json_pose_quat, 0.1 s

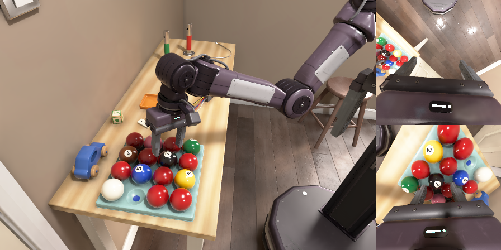R 622 -339 886, 15 1 -99, 99 4 15, 61. L 511 24 1125, 0 0 -100, 0 100 0, 110. Camera 827 49 1344, -43 -62 -66, -83 56 1
{"right": {"position": [0.622, -0.339, 0.886], "rotation": [0.051, 0.691, 0.719, 0.055], "gripper": 0.061}, "left": {"position": [0.511, 0.024, 1.125], "rotation": [0.001, 0.000, -1.000, -0.001], "gripper": 0.110}}

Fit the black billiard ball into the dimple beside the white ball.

{"right": {"position": [0.623, -0.340, 0.880]}, "left": {"rotation": [0.000, 0.000, -1.000, 0.000]}}
